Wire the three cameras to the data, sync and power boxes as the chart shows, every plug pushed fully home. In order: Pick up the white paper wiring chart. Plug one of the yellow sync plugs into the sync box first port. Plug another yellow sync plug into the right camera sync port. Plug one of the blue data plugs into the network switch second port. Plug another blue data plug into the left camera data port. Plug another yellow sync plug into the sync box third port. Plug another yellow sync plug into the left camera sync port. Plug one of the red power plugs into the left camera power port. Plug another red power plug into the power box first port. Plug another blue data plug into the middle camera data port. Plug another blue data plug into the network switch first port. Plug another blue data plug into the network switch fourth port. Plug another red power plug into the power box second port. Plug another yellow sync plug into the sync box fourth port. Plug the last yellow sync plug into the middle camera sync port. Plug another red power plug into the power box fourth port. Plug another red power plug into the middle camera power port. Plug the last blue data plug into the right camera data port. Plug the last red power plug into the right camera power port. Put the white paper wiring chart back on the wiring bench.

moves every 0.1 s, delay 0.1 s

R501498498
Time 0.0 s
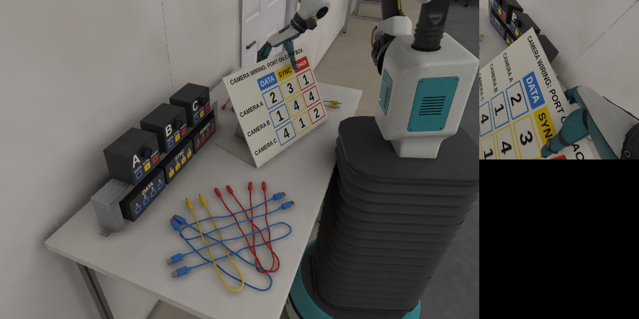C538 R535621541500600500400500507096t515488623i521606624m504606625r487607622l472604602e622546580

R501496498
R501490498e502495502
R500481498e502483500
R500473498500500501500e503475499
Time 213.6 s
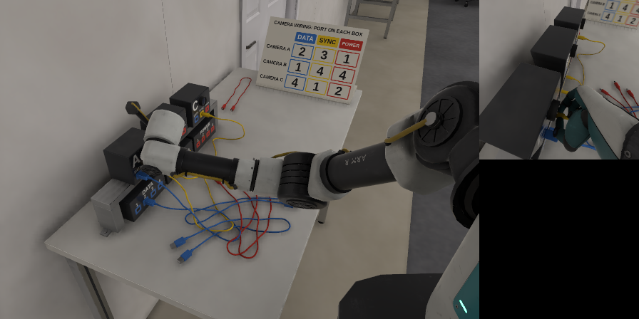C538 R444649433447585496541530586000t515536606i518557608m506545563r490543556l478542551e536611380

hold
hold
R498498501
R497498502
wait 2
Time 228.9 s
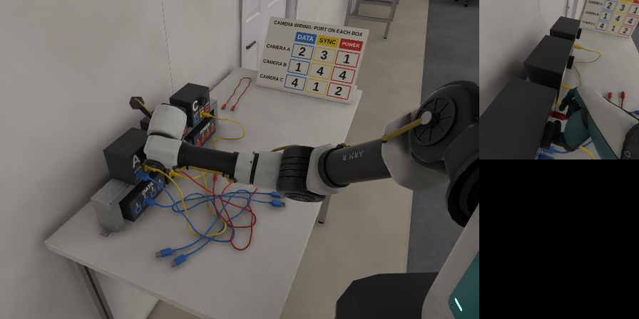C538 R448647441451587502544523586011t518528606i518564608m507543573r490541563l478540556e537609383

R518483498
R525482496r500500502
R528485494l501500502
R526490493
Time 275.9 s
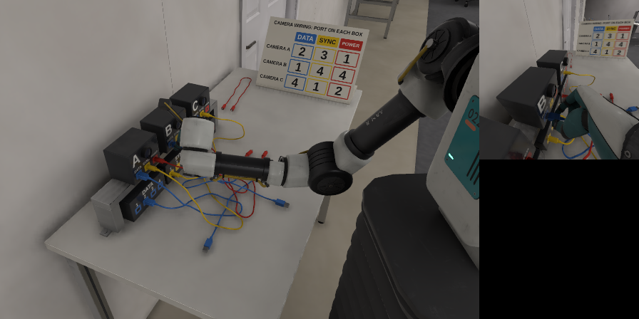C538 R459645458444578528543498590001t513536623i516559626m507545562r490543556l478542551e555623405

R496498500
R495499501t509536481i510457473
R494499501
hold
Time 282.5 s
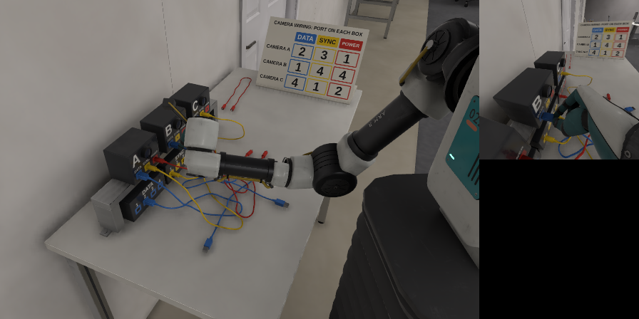C538 R462644457444578529543498590000t513540624i517552626m507543569r490540562l479540556e557624405

R496499501
Rm500500501
hold
hold
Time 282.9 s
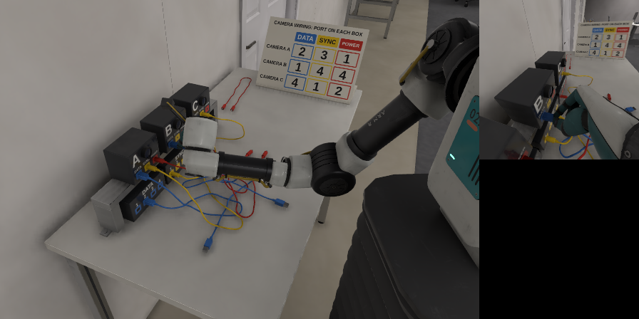C538 R461644457444578529543498590000t514540624i517551625m506544570r490541562l479540556e557624405

R496499501
R495499502
hold
R495499502
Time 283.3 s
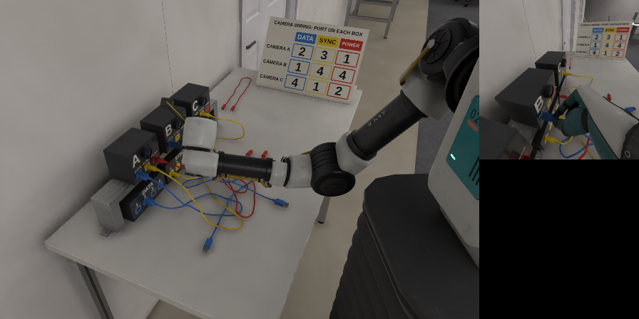C538 R461644457444578529543498590000t514540624i517551625m506544571r490541562l479540556e556624405

hold
hold
R498499500
R500499499r500500501
R501500499t502502499i501497499m500500501l500500501
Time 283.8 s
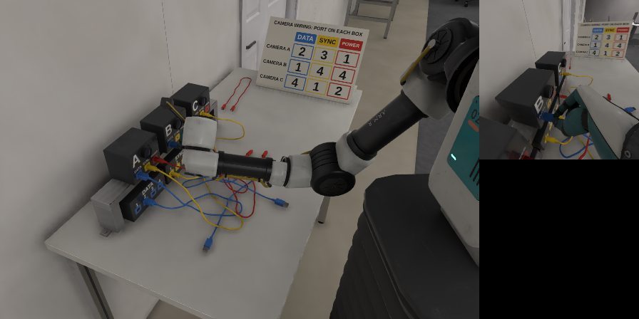C538 R461644457444578528543498590000t514540624i517551625m506544571r490541563l479540556e556624405

Rt501495500i499506500m500500503r500500502l500500502
Rt501491501i499512500m500500503
Rt501490501i499513500r500500502l500500502
Rt501492501i499513501m500500501r500500502
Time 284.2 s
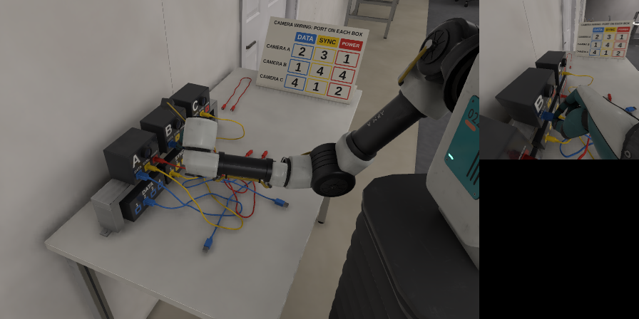C538 R460644457444578528543498590007t515531625i516562625m507544574r490541565l479539559e557625405

Rt500497500i499509500
Ri499501500
R503497499
R506494497i500497500
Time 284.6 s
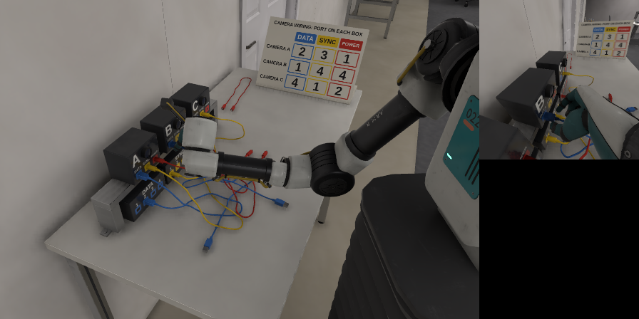C538 R460644457444577528543498590011t515529624i515566625m507544574r490541566l479539559e557625405

R510490495
R517486492
R523484489
R526487488
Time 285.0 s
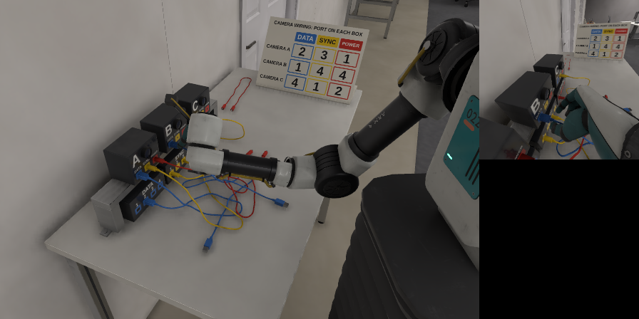C538 R467638454443577528543498590010t515529624i515564625m507544574r490541566l479539559e561626405

R524491489
R516496493
R508499496
hold
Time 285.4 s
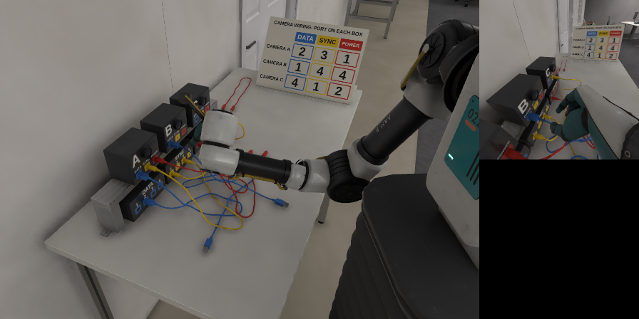C538 R472637451443577528543498590010t515529624i515564625m507544574r490541566l479539559e566629404

R502499499
hold
hold
R504500496500496500500t500499500i500501500
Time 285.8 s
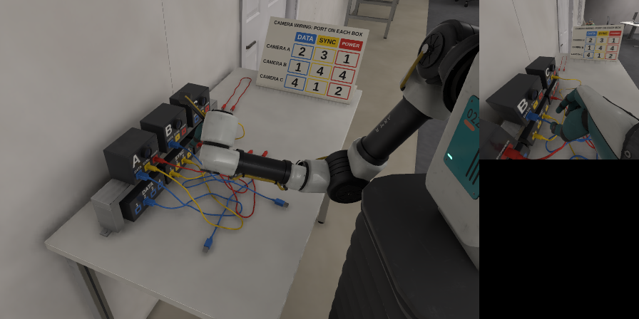C538 R472637451444578528543498590010t515529624i515564625m507544574r490541566l479539559e566629404

R506501493500490499500
R508503490500485498500
R509503488499482498500
R510504486499481498500
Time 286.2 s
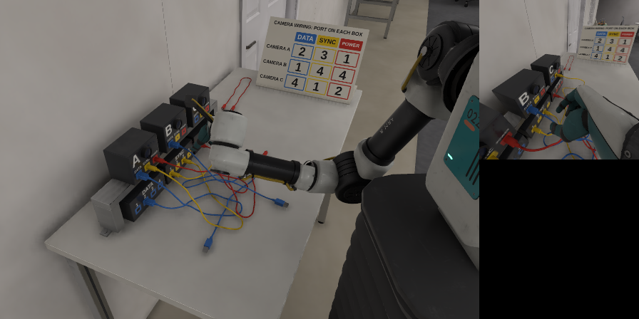C538 R474638448441579518526498597012t515528624i515565625m507544574r490541566l479539559e574631405

R509504486500480498500
R509504487500480498500
R509504487500479498500
R509504487500479498500
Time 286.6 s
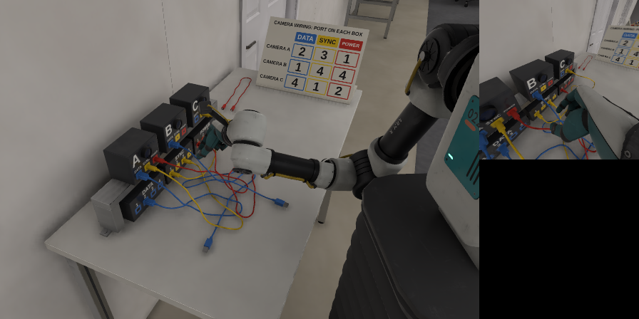C538 R477640442441581501499498600012t515528624i515565625m507544574r490541566l479539559e584631410

R509504486500479497500
R508504486500480498500
R508504486500480498500
R508504487500480498500
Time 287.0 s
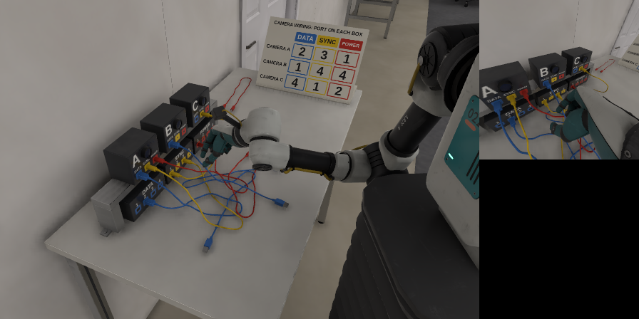C538 R480642436446583485471498596012t515528624i515565625m507544574r490541566l479539559e593630417

R508504487501479498500
R508504487501479498500
R508504486500479498500
R507504486500480499500
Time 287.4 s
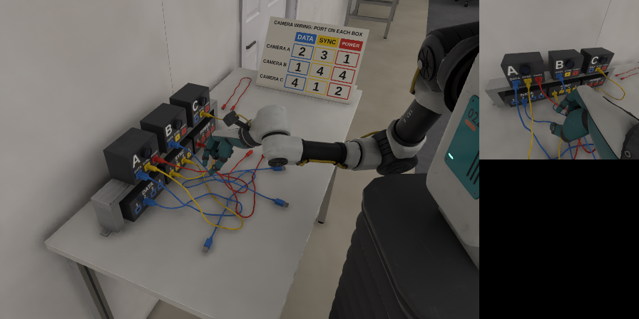C538 R483644429456585470442499582012t515528624i515565625m507544574r490541566l479539559e600625426

R507505486500480499500
R507505485500480499500
R507504485499480498500
R507506485499479499500
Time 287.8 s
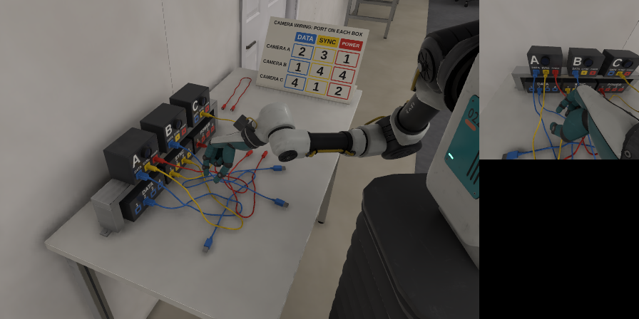C538 R485646423466585460424500565012t515528624i515565625m507544574r490541566l479539559e603620434

R506507484499479500500
R506510482499480500500
R505513480499481501500
R502519477499483501500
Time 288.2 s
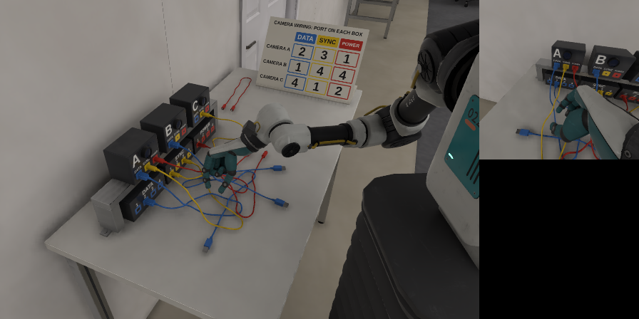C538 R487651415480584450408501539012t515528624i515565625m507544574r490541566l479539559e604617438

R500524475499486502500
R498526477499492501500
R498525481
R499516489500499500500
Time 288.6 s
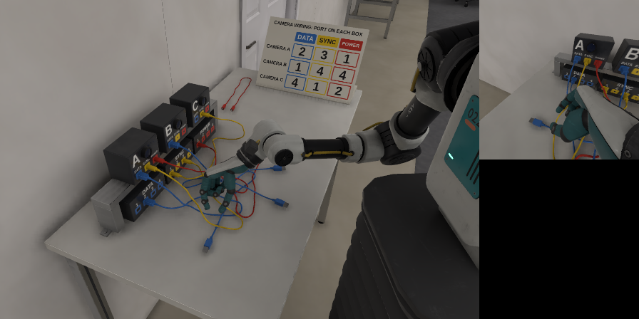C538 R486660407484584447404500529012t515528624i515565625m507544574r490541566l479539559e601625426

hold
hold
hold
R502500500
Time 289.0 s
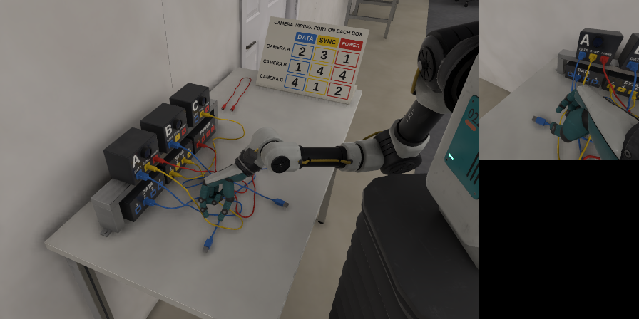C538 R486662406484584447404500529012t515528624i515565625m507544574r490541566l479539559e601626424

R501502498
R499510488500501500500
R496519478
R495523474500501500500
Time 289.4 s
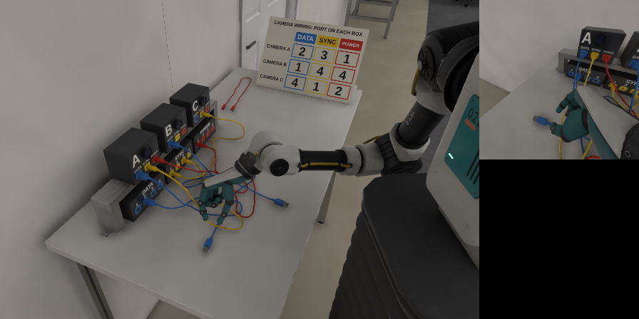C538 R484667401484583447404501530012t515528624i515565625m507544574r490541566l479539559e600629417

R496521479
R498517488
R501513496
R502508500
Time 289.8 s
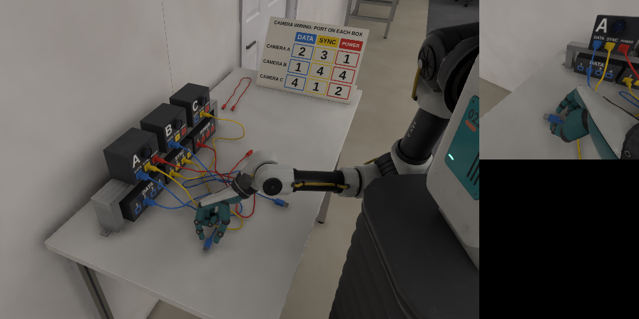C538 R483673397484584448405500530012t515528624i515565625m507544574r490541566l479539559e598633407

R502505500
hold
hold
hold
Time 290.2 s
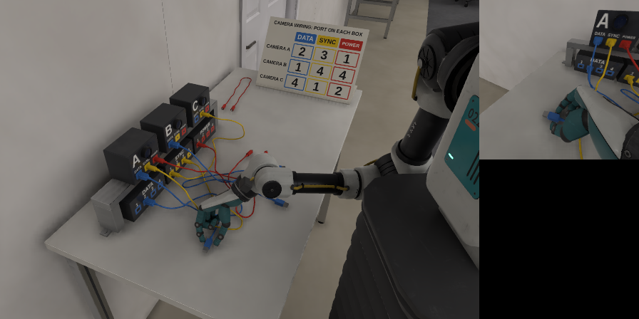C538 R483674397484584447405500530012t515528624i515565625m507544574r490541566l479539559e598633407

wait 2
R501500500
hold
R501500500
hold
Rt500501500
hold
Rt500506500i500496500
hold
Ri500496500
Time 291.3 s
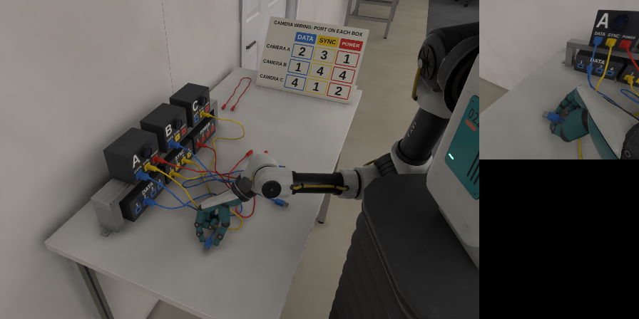C538 R483674397484584447405500530008t516531625i515563625m507544574r490541566l479539559e598633407

Rt499505500i500496500
Rt499505500i500495500
Rt500504499i501496499
Rt500513496i502487496m500500498r500500498l500500499
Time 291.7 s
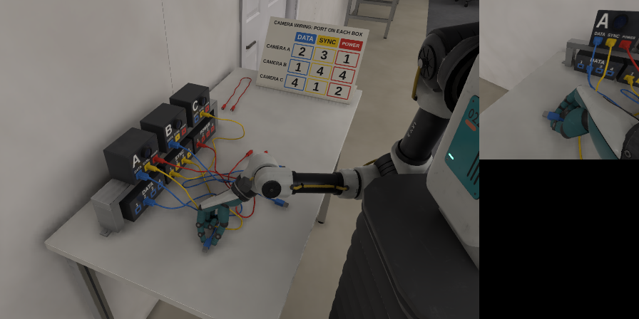C538 R483674397484584447405500530004t516534625i515561626m507544574r490541566l479539559e598633407

Rt501520493i503480493m500500497r500500497l501500497
Rt500514496i502487496m500500497
Rt500511497i501490497m500500497r500500497l501501497
Ri502490497m500500497r500500497
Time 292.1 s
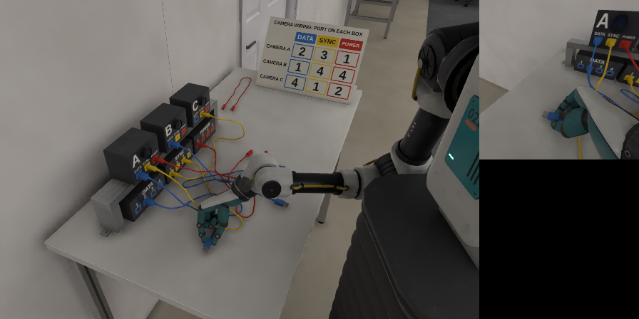C538 R483674397484584447405500530002t516534625i516559626m507544571r491540563l479540556e598633407

Rm500500497l500500498
Rm500500497r499500497l500500498
hold
Rm500500497r500501497l500501498
hold
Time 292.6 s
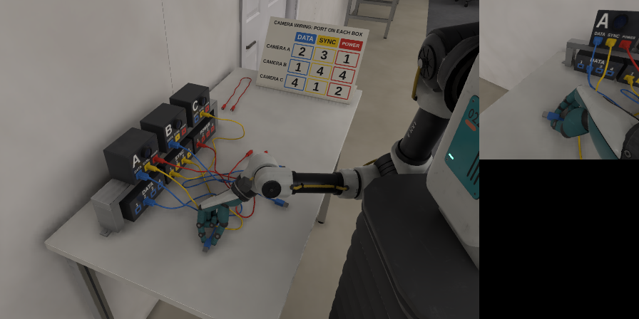C538 R483674397484584447405500530003t516534625i516559626m507544565r490541558l479541553e598633407

R502499499m500500497r500501498l500501498
R502495499
R501488499
R501478499m500501499r500501499
R502471502500503499500
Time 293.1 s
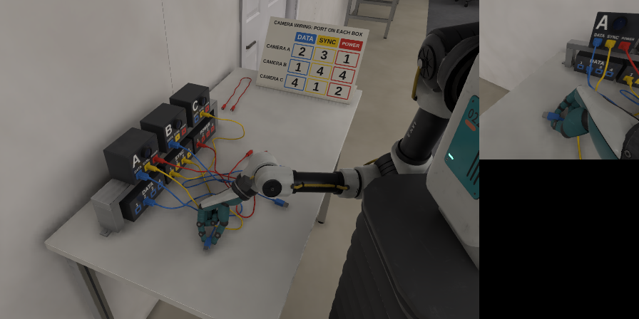C538 R483672397484584447405501530003t515534625i516560626m507544564r490541557l478542551e598632408

R505468506500508497500
R507472509499513494500t501513496i501488496r499501499
R508481511498516492500t501512497i501489497
R508491511498518491500t501514496i502487496
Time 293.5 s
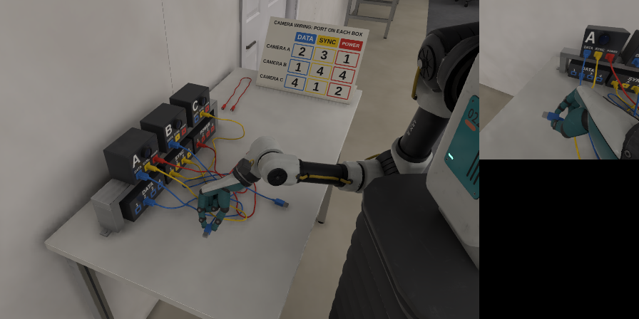C538 R484660400482584449409506541003t515535625i516559626m507545563r490543556l478542551e599632410

R507497511498519491500t501515495i502485495
R507498510498519491500t501513496i502486495
R507499510497518491500t502515495i503484494
R508500509497518491500t501511497i502489496
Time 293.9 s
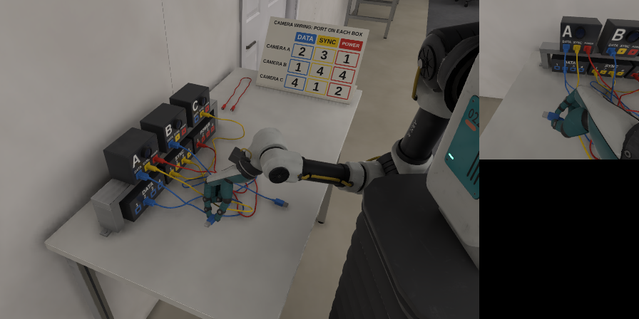C538 R487659405479585451426520565003t515535625i516560626m507545563r490543556l478542551e598633407

R507500509497519492500
R507500508497519492500
R506499507497519492500
R505500506497518492500
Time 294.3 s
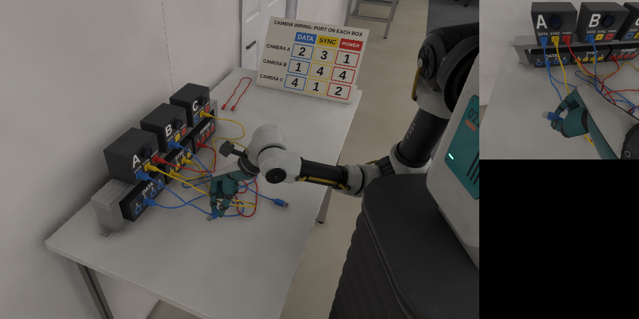C538 R489659408476585452445529578003t515535625i516560626m507545563r490543556l478542551e595633404

R504500506497518492500
R504500505497516493500
R504499504497515494500
R503499503498511496500
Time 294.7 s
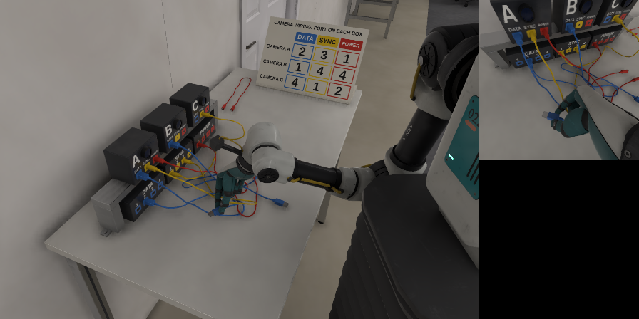C538 R490659410474585454468537587003t515535625i516560626m507545563r490543556l478542551e591634401

hold
R502500500500501499500
hold
hold
